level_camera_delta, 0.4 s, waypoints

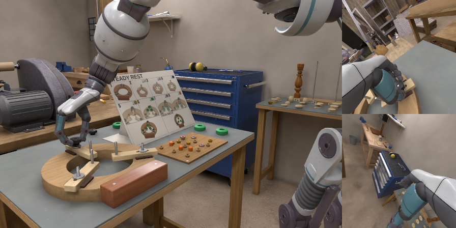R 534 -200 1517, 0 100 0, -5 0 100, 119, tips 21 -14 152, 30 130 154, 6 130 155. L -319 291 841, 1 100 -1, 68 0 73, 30, tips 23 -32 153, 34 -81 154, 9 -83 153. Base. Camera 373, 0 24 97, 100 0 0

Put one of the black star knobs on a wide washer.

R499500499500500500500 L502502498501600500485t499477494i498510497m500509497 B500500500
